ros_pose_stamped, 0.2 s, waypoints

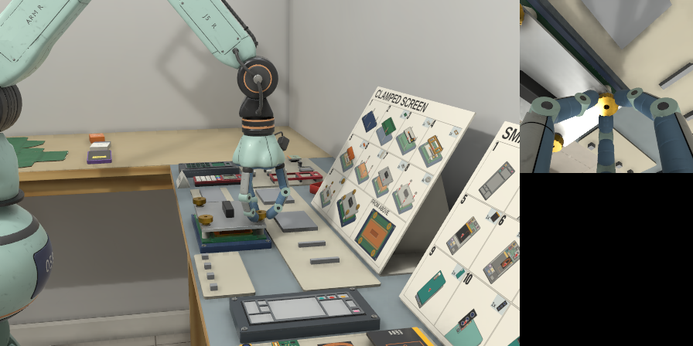R 463 -73 60, 1 0 -100, 30 -95 1, 20, tips 0 -18 146, 16 9 146, -16 9 146. Base. Camera 250 -1191 410, 18 95 -24, 98 -19 -1
pose: {position: {x: 0.4629, y: -0.0731, z: 0.0597}, orientation: {x: 0.988, y: 0.153, z: 0.004, w: 0.002}}
gripper: {position: 0.0202}
thumb: {thumb_x: 0.0000, thumb_y: -0.0180, thumb_z: 0.1459}
index: {index_x: 0.0158, index_y: 0.0092, index_z: 0.1460}
middle: {middle_x: -0.0159, middle_y: 0.0086, middle_z: 0.1464}
base: {forward: 0.0000, left: 0.0000, turn_left: 0.000}

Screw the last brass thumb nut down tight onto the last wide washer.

pose: {position: {x: 0.4630, y: -0.0734, z: 0.0607}, orientation: {x: 0.995, y: -0.105, z: 0.003, w: 0.003}}
gripper: {position: 0.0055}
thumb: {thumb_x: 0.0000, thumb_y: -0.0067, thumb_z: 0.1407}
index: {index_x: -0.0001, index_y: 0.0019, index_z: 0.1379}
middle: {middle_x: 0.0009, middle_y: -0.0016, middle_z: 0.1366}
base: {forward: 0.0000, left: -0.0001, turn_left: 0.000}
